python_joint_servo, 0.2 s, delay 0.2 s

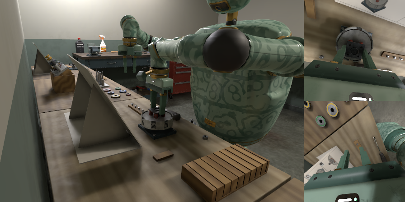R joints 114 87 -80 132 -124 133 107, 352 -373 183, 1 0 -100, -94 34 -1, 32. L joints 107 4 -94 105 125 -103 -47, 386 -56 89, 1 0 -100, 0 -100 0, 49. Torso joints 236. Base. Camera 764 516 342, -50 -81 -31, -86 52 2
right.servo_j([1.994, 1.526, -1.402, 2.297, -2.172, 2.321, 1.866])
right.gripper.move(0.032)
left.servo_j([1.875, 0.062, -1.637, 1.829, 2.190, -1.797, -0.817])
left.gripper.move(0.049)
torso.move(0.236)
base.move(0.000, 0.000, 0.000)

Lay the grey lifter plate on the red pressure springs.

right.servo_j([1.995, 1.526, -1.401, 2.297, -2.172, 2.323, 1.864])
right.gripper.move(0.022)
left.servo_j([1.874, 0.061, -1.638, 1.830, 2.189, -1.796, -0.815])
left.gripper.move(0.060)
